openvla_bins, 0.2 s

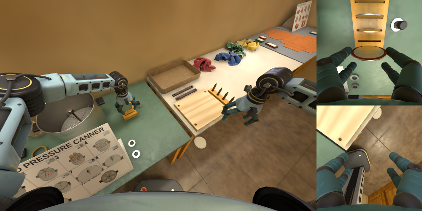R 355 55 532, 0 60 80, 96 22 -16, 79, tips 19 -48 131, 19 47 131, -19 47 131, -19 -47 131. L -185 17 705, 0 59 81, 85 -42 31, 65, tips 18 40 131, 19 -41 131, -19 -36 131, -19 35 131. Base. Head 0 53. Camera 682, 0 -60 -80

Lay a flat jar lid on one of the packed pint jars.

128 128 128 128 128 128 182 128 128 128 128 128 128 128 128 128 128 128 128 128 106 100 128 128 128 114 128 128 128 128 128 128 128 128 128 128 128 128 128 128 128 128 128
